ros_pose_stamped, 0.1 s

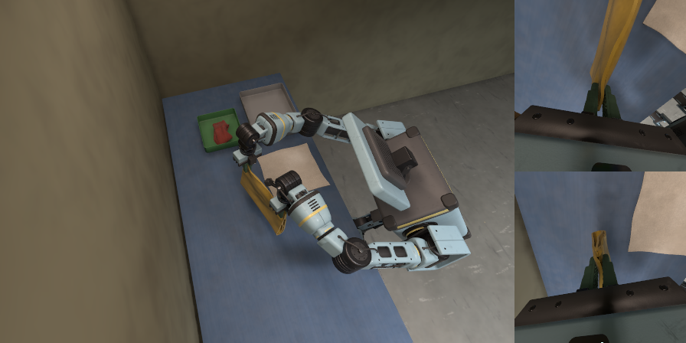R 675 -212 1035, 8 5 -100, -89 -44 -9, 10. L 565 18 1027, 8 5 -100, -89 -44 -9, 9. Base. Camera 701 572 2179, -5 -55 -83, -99 14 -4
right_pose: {position: {x: 0.6754, y: -0.2117, z: 1.0349}, orientation: {x: -0.848, y: 0.529, z: -0.021, w: 0.041}}
right_gripper: {position: 0.0096}
left_pose: {position: {x: 0.5646, y: 0.0182, z: 1.0273}, orientation: {x: -0.850, y: 0.526, z: -0.020, w: 0.040}}
left_gripper: {position: 0.0093}
base: {forward: 0.0000, left: 0.0000, turn_left: 0.000}

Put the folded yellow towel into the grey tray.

right_pose: {position: {x: 0.6759, y: -0.2125, z: 1.0345}, orientation: {x: -0.848, y: 0.528, z: -0.020, w: 0.041}}
right_gripper: {position: 0.0056}
left_pose: {position: {x: 0.5650, y: 0.0178, z: 1.0272}, orientation: {x: -0.851, y: 0.523, z: -0.020, w: 0.041}}
left_gripper: {position: 0.0053}
base: {forward: 0.0027, left: -0.0181, turn_left: -0.012}
